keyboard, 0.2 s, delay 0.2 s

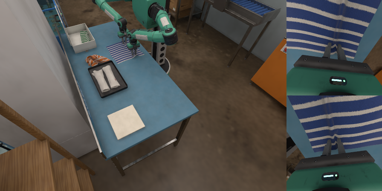R -205 953 1409, 0 100 0, -87 0 -49, 21. L -99 953 1216, 0 100 1, 88 0 48, 21. Base. Camera 967, -1 80 60, 100 1 0

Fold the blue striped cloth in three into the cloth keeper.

R> a2 s1 x9 L> a1 s1 x10
